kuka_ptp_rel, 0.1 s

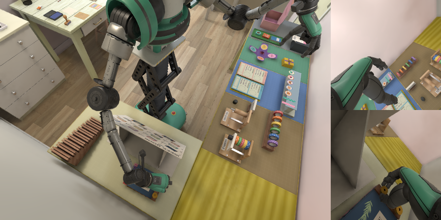R joints 6 50 -9 56 99 -51 -79, 413 -500 853, 5 3 -100, 83 56 5, 20, tips 15 29 124, 23 63 125, 6 64 125, -10 42 56, -22 42 51. L joints 56 25 -19 100 32 -108 21, 543 205 1292, 0 0 -100, -100 5 0, 84, tips 15 4 124, 24 -93 126, 6 -97 125, -10 -40 66, -22 -39 60. Torso joints 444. Base. Camera 452 -592 1739, -27 42 -87, 78 62 5

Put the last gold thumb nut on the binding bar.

R: PTP_REL {A1 -0.92, A2 0.98, A3 0.44, A4 1.71, A5 0.09, A6 -0.09, A7 1.30}
R: GRIP(22.7)
R: SET_thumb({thumb_x 0.0, thumb_y -1.2, thumb_z 0.1})
R: SET_index({index_x 0.1, index_y 1.9, index_z -0.1})
R: SET_middle({middle_x 0.0, middle_y 1.9, middle_z 0.1})
L: PTP_REL {A1 -0.74, A2 0.61, A3 0.99, A4 -0.85, A5 2.29, A6 1.75, A7 -3.69}
L: GRIP(63.0)
L: SET_thumb({thumb_x 0.0, thumb_y -3.0, thumb_z -0.1})
L: SET_index({index_x 0.0, index_y 4.1, index_z 0.1})
L: SET_middle({middle_x 0.0, middle_y 4.3, middle_z 0.0})
